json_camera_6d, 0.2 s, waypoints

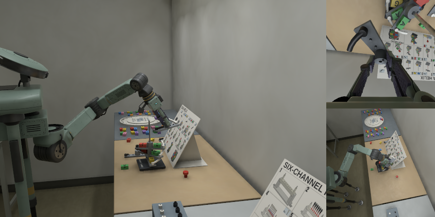R 13 64 1473, 52 78 35, -34 -18 92, 29. Base. Camera 1478, -2 -98 -20
{"arm": {"position": [0.013, 0.064, 1.473], "rotation": [-0.781, 0.601, -0.171, -0.341, -0.182, 0.922], "gripper": 0.029}, "base": [0.000, 0.000, 0.000]}

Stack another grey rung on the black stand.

{"arm": {"position": [-0.031, 0.027, 1.502], "rotation": [-0.816, 0.574, -0.067, -0.216, -0.195, 0.957], "gripper": 0.000}, "base": [0.000, 0.000, 0.000]}
